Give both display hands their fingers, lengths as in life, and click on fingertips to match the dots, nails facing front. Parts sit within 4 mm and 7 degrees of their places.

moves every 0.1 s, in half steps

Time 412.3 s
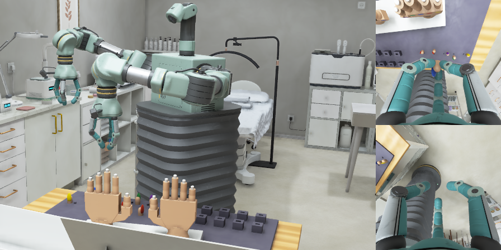C513 R382591738500600500499500600039t500472646i524514646m476514647e384531809 L443601614500600500406500466011t500511645i513492646m488493646e512555609

L520448396500384500500
L522454392498386499500
L524468386498392499500
L524480386498406499500e489498503
L520508405498432499500
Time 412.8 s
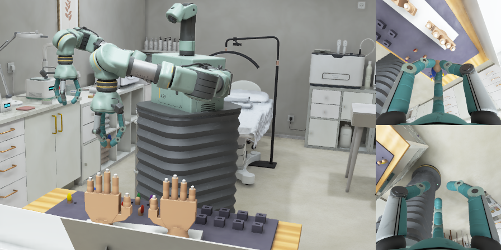C513 R382591738500600500499500600039t500472646i524514646m476514647e384531809 L447594592500600501455500411011t500511645i513493646m488493646e514551609

L516532430498460499500
L509544461500482500500
L506540482i471515478
L504524498499498502500
L502510504
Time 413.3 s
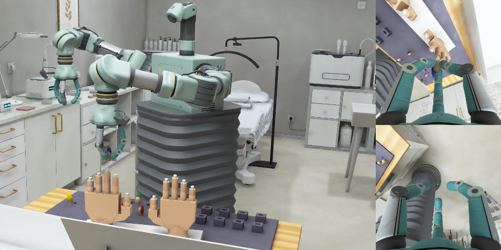C513 R382591738500600500499500600039t500472646i524514646m476514647e384531809 L448601585500600501466501406011t500511645i513492646m488493646e513556608

hold
hold
hold
Lt501481489m527513480
hold
hold
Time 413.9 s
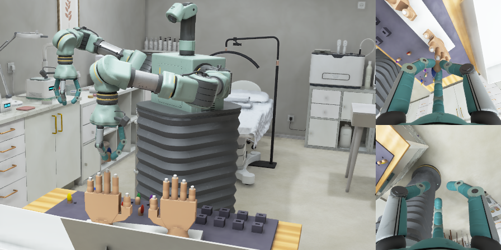C513 R382591738500600500499500600039t500472646i524514646m476514647e384531809 L448602585500600500466500406011t500511645i513492646m488493646e514556608

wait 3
L501498503
hold
hold
L500510504500492496500
L500522504501486494500
L500530504501486494500
L501528503500490496500
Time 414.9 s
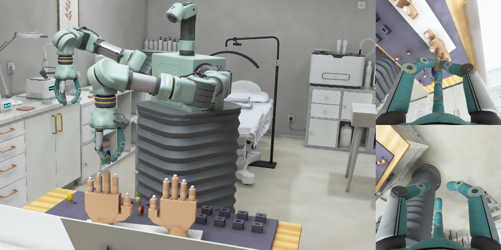C513 R382591738500600500499500600039t500472646i524514646m476514647e384531809 L447605585502600501471501404011t500511645i513492646m488493646e512558608

L501524503
L502520501
L502520501
L503518499
L502514501
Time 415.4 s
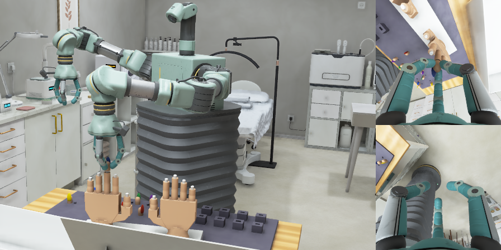C513 R382591738500600500499500600039t500472646i524514646m476514647e384531809 L447609585503600501473502404011t500511645i513493646m488493646e512560608

hold
hold
hold
Lt501481490
Lt501481490
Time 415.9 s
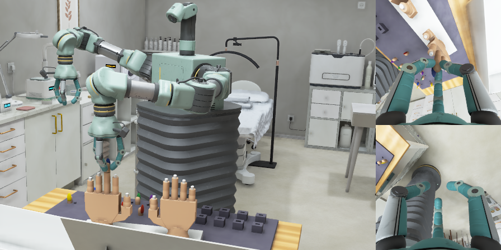C513 R382591738500600500499500600039t500472646i524514646m476514647e384531809 L447610585503600501473501404011t500511645i513493646m488493646e511561608

L503506502t501481489
L504514500t501481489
L504520500t501481489
L505526499t501481489i470515478
L505528499t501482489
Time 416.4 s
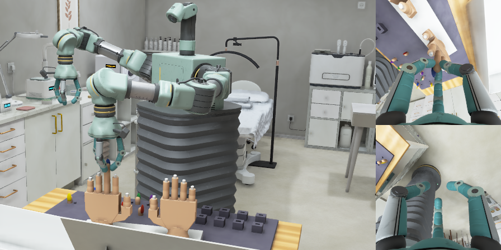C513 R382591739500600500499500600039t500472646i524514646m476514647e384531809 L447611585503600500473501404011t500511646i513492646m488493645e512561608

Lt500479487i473516480m526515481
hold
hold
L504514500t500489494i485508492m514508492
L503504502t500501500i499500500m500501500
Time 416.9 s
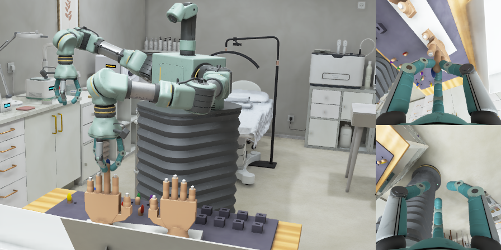C513 R382591739500600500499500600039t500472646i524514646m476514647e384531809 L447611585503600500473501404011t500510645i514492646m488492645e511562608

L503498502t500502500i501500500m499500500
L503490502t500503500i502499500m498499500
L504468505500502500500t500503500i502499500m497498500
L502444513499504502500t500510500i506496500m493496500
L495436539500516504500t500513501i509494501m490494501
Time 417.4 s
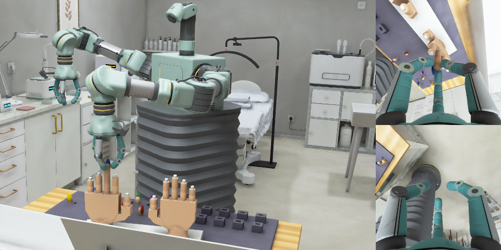C513 R381591738500600500499500600039t500472646i524514646m476514647e384531809 L447607585503600501473502404021t500516645i517490646m484490646e512559608

L485450568500530504500i506496501m493496501
L478490596501550503500
L472528614501564503500
L471560620501574503500t500501500i501500500m499500500
L472578618501578503500
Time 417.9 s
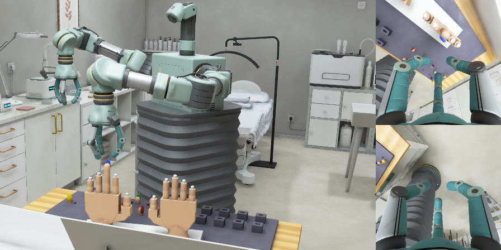C513 R382591738500600500499500600039t500472646i524514646m476514647e384531809 L443606603501600500443500418038t500527646i523486647m477486646e512559608

L475588613501580503500e474564508
L475594608502580501500
L477600605502580501500
L476604600502578501500
L479610594500578500500
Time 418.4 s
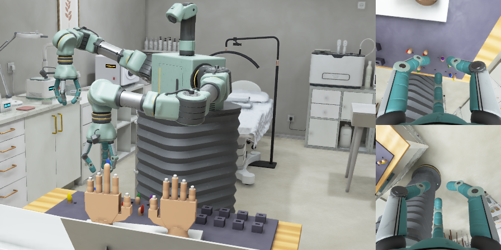C513 R382591738500600500499500600039t500472646i524514646m476514647e384531809 L437625624500600500408500461039t500527646i524486647m476486646e506571610

L479612585500572500500
L485606568500558500500
L490594552502540501500
L496572530
L501552514
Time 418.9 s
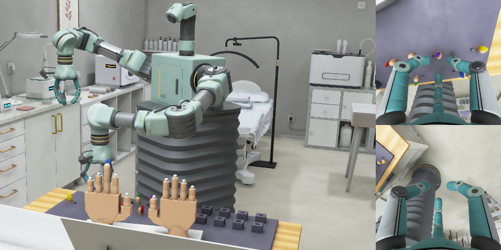C513 R381591738500600500499500600039t500472646i524514646m476514647e384531809 L434646638501600500400501498039t500527646i524486647m476486646e500582615

L502528504
hold
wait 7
L503498499
hold
hold
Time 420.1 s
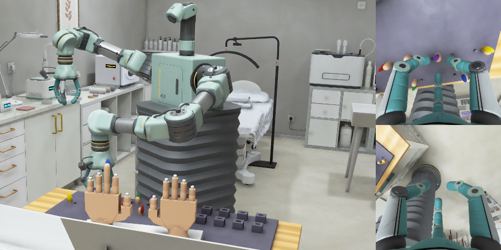C513 R381591738500600500499500600039t500472646i524514646m476514647e384531809 L434650638500600500400500498039t500527646i524486647m476486646e500585615

L503514499500502500500t500496500i495503500m504502500
L504528500500504500500
L504542500500506500500t500496500i495503500m504502500
L504544500499506502500t500496500i495503499m504502500
L503538499t500496500i495503499m504502500
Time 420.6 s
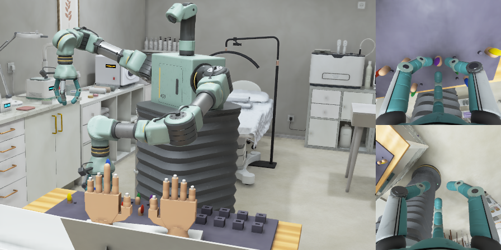C513 R381591738500600500499500600039t500472646i524514646m476514647e384531809 L434656638500600500400500501028t500523646i519490647m481489646e500588616

L504528500t500496500i495502500m504502500
Lt500496500i496502500m504503500
L502504501500500500500t500496500i496502500m504503500
L502500501t500496500i496503500m504503500
Lt500498500i496503500m505502500
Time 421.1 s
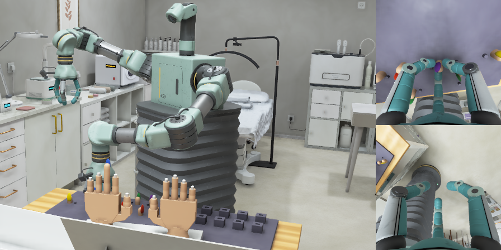C513 R381591738500600500499500600039t500472646i524514646m476514647e384531809 L434659638500600500400500502017t500517647i513492647m486492647e500590617

Lt500496498i494504497m506504497
L503496499t500487493i483510489m517510489
L503484499t500479488i474515480m526515480
L503464499500496500500t500478487i473515479m527515479
L505430496500478500500i474514480
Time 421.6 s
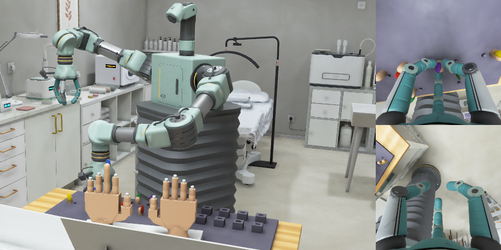C513 R381591738500600500499500600039t500472646i524514646m476514647e384531809 L434658638500600500400500502012t500515646i511494646m488493646e501589616

L508400491500456500500e504460486
L513386482500430500500m526516480
L517386475500408500500
L520392466500394500500
L524396460500388500500
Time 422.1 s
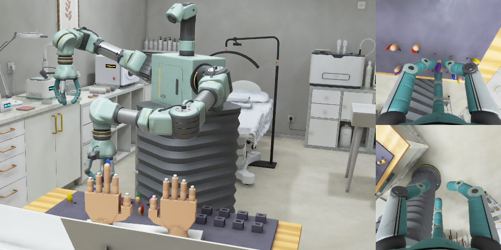C513 R382591738500600500499500600039t500472646i524514646m476514647e384531809 L436638634500600500410500456012t500515645i511494646m488493646e503581613

L528404454500388500500
L531408448500388500500
L535414442500388500500
L536418435500388500500
L539426430501388498500
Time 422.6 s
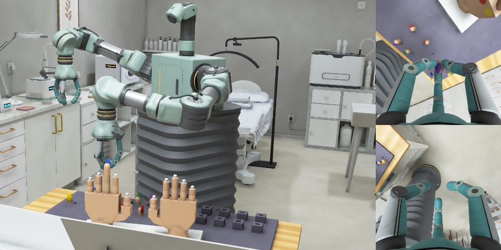C513 R381591738500600500499500600039t500472646i524514646m476514647e384531809 L441620623500600500468500405012t500515645i511494646m488493646e510573610

L541430427500388500500e535464488
L544438422500388500500e542456488
L546444418500388500500e537456489
L548452415500388500500e543458491
L549462413500388500500
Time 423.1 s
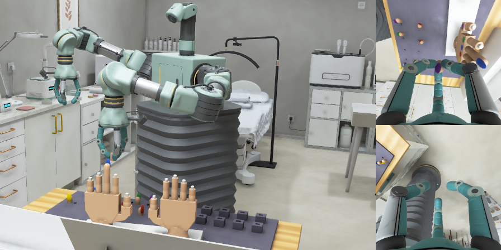C513 R382591738500600500499500600039t500472646i524514646m476514647e384531809 L450608607500600500544500410012t500515645i511494646m488493646e519565607

L550472409500388500500m525517480e538476495
L551486407500388500500e528486496
L551510407498392499500
L549538413498404499500
L537560434498428499500
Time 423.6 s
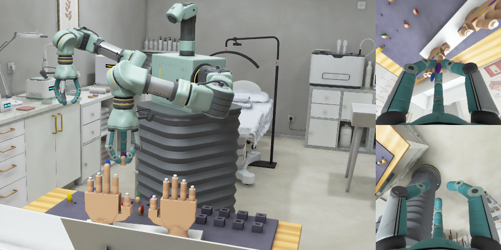C513 R382591738500600500499500600039t500472646i524514646m476514647e384531809 L459606589500600500594500465012t500515645i511494645m487493646e526563606

L524572460500456500500
L512562484
L507546497
L503524502499498502500
hold
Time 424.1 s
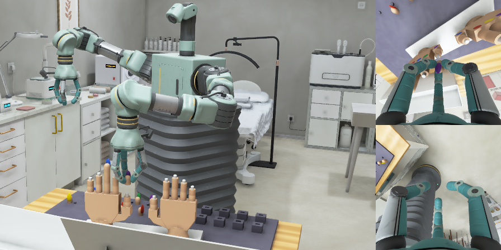C513 R382591738500600500499500600039t500472646i524514646m476514647e384531809 L462618583500600500599500484012t500515645i511494645m487493646e528571606

hold
L501498503
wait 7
L501496503
hold
Li474513481m525518479
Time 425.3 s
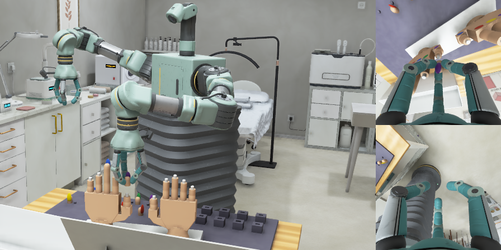C513 R382591738500600500499500600039t500472646i524514646m476514647e384531809 L462619583500600500599500484012t500515645i511494645m487493646e528571607

hold
hold
L499512506494506499500
L499524509490510497500
L499532509490510497500
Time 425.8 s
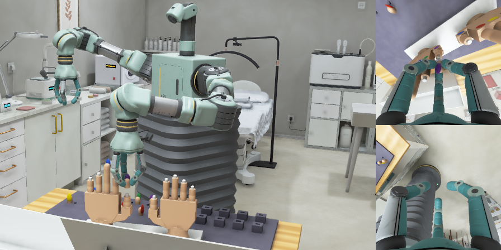C513 R382591738500600500499500600039t500472646i524514646m476514647e384531809 L462621584501600497598499481012t500515645i510494645m487494646e528572607

L500528507494508499500
L500522504i476514482m527517479
L501520503
L502520501
L502520501
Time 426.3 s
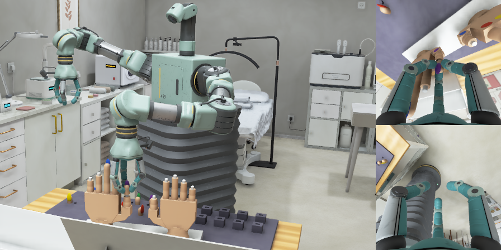C513 R382591738500600500499500600039t500472646i524514646m476514647e384531809 L462626584501600495598498479012t500515645i510494645m487494646e529575607

L503516502
hold
hold
L502502501
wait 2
L502508501
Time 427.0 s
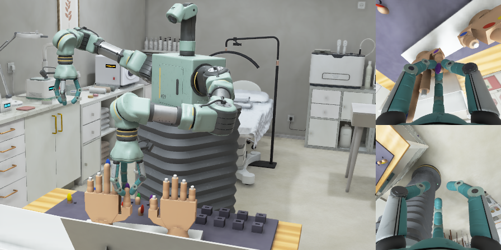C513 R382591738500600500499500600039t500472646i524514646m476514647e384531809 L462627584501600495598498479012t500515645i510494645m487494646e529576607

L502516501
L502522501
L504528500
L504528500
L503528499501500498500i475515481m527514480
